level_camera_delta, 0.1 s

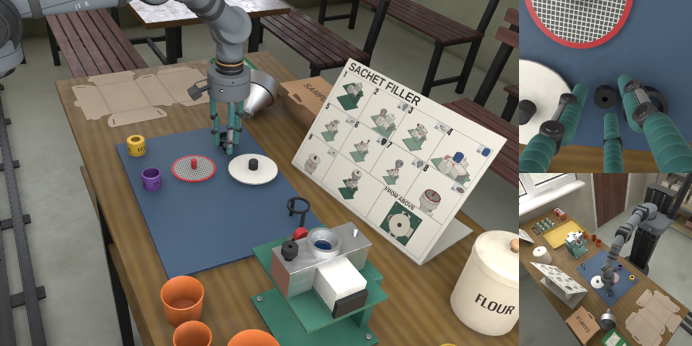R -38 667 1004, 0 100 0, -96 0 28, 41. Base. Camera 710, 4 60 80, 100 -7 0

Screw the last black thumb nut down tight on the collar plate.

R501503500500500500500 B500500500
